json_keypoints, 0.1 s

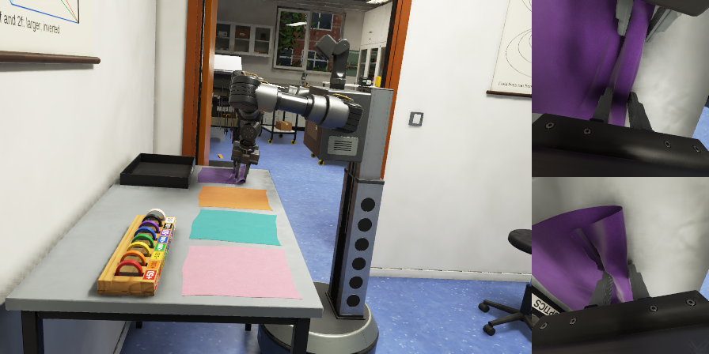R 417 -68 21, 13 22 -97, -99 3 -12, 27. L 421 32 21, 11 -23 -97, -99 3 -12, 26. Base. Camera 510 1767 464, -11 -96 -25, -99 9 9
{"right": {"points": [401.9, -94.1, 137.6, 440.6, -69.0, 24.4, 393.8, -67.4, 18.5]}, "left": {"points": [407.5, 59.3, 137.0, 398.4, 32.3, 18.2, 443.9, 30.8, 23.9]}, "base": [0.0, 0.0, 0.000]}

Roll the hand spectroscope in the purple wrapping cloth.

{"right": {"points": [406.2, -94.5, 142.3, 439.3, -68.8, 27.8, 397.1, -67.4, 23.8]}, "left": {"points": [411.3, 59.2, 141.8, 400.6, 32.7, 23.4, 442.4, 31.3, 27.4]}}
